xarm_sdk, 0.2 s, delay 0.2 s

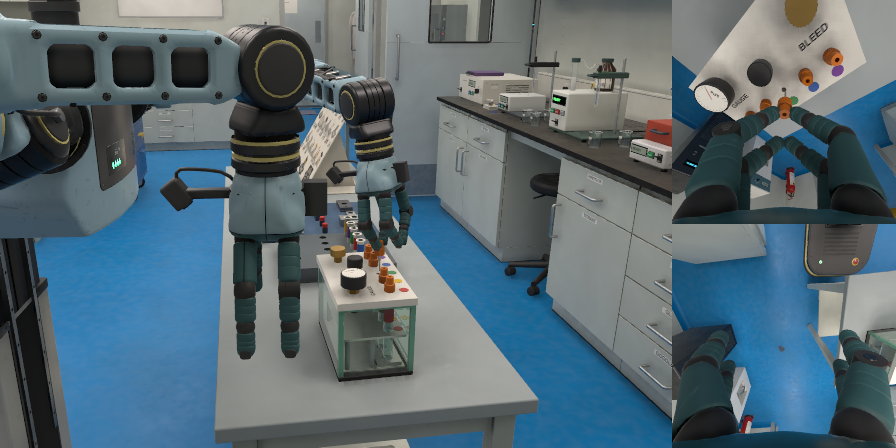R 350 -384 279, 0 0 -100, 0 100 0, 112, tips 19 -66 131, 19 66 131, -19 66 131, -19 -66 131. L 524 18 198, 17 -11 -98, 55 84 0, 7, tips 19 12 131, 19 -11 131, -19 -7 129, -19 8 129. Base. Camera 375 -918 540, 6 95 -32, 100 -7 0
right.set_servo_cartesian([349.5, -383.5, 278.6, 179.9, -0.1, 180.0])
right.set_gripper_position(850)
right.move_thumb(18.6, -65.8, 131.2)
right.move_index(18.6, 65.7, 131.2)
right.move_middle(-18.6, 65.7, 131.2)
right.move_ring(-18.6, -65.7, 131.2)
left.set_servo_cartesian([523.9, 17.9, 197.8, -180.0, 12.0, 146.9])
left.set_gripper_position(57)
left.move_thumb(18.6, 12.3, 130.9)
left.move_index(18.6, -11.3, 131.4)
left.move_middle(-18.6, -7.2, 129.2)
left.move_ring(-18.6, 7.6, 129.0)
base.move(0.0, 0.0, 0.0)

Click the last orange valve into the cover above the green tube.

right.set_servo_cartesian([349.5, -383.4, 278.7, 179.9, 0.0, 180.0])
left.set_servo_cartesian([523.5, 17.9, 188.9, -179.2, 12.1, 147.1])
left.set_gripper_position(0)
left.move_thumb(18.8, 9.7, 129.8)
left.move_index(19.6, -5.7, 129.6)
left.move_middle(-18.6, -6.9, 129.1)
left.move_ring(-18.6, 7.3, 128.9)
